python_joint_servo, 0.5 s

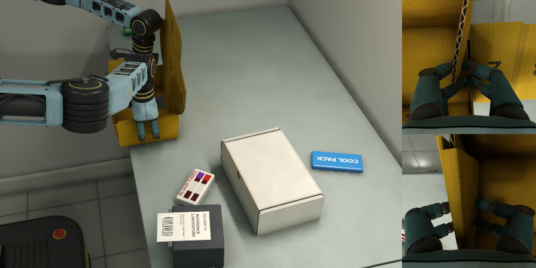R joints 84 16 -109 82 -94 73 159, 471 -48 21, 0 -7 -100, 1 100 -7, 12, tips 19 -14 106, 19 14 107, -19 15 108, -19 -13 106. L joints 62 35 -76 80 76 -92 -50, 474 184 15, -20 1 -98, 5 100 0, 0, tips 18 -7 122, 19 -20 130, -19 -6 124, -19 7 124. Torso joints 678. Base. Camera 386 -1104 1003, 16 72 -68, 97 -22 -1
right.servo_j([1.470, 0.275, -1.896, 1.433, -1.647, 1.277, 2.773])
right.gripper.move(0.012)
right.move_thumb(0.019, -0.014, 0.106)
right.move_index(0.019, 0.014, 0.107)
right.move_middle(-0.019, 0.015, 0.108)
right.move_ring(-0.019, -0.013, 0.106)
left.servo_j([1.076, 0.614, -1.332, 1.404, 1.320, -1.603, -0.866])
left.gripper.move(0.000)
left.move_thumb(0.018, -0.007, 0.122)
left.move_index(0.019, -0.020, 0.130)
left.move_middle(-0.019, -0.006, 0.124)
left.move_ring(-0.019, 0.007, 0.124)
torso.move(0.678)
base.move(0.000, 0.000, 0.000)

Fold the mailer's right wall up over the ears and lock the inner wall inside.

right.servo_j([1.439, 0.262, -1.907, 1.394, -1.660, 1.251, 2.755])
right.gripper.move(0.000)
right.move_thumb(0.019, -0.014, 0.107)
right.move_index(0.019, 0.009, 0.102)
right.move_middle(-0.019, 0.011, 0.103)
right.move_ring(-0.019, -0.011, 0.106)
left.servo_j([1.069, 0.588, -1.341, 1.351, 1.325, -1.604, -0.890])
left.move_thumb(0.018, -0.022, 0.108)
left.move_index(0.019, 0.001, 0.122)
left.move_middle(-0.019, 0.005, 0.120)
left.move_ring(-0.019, -0.005, 0.119)
torso.move(0.677)
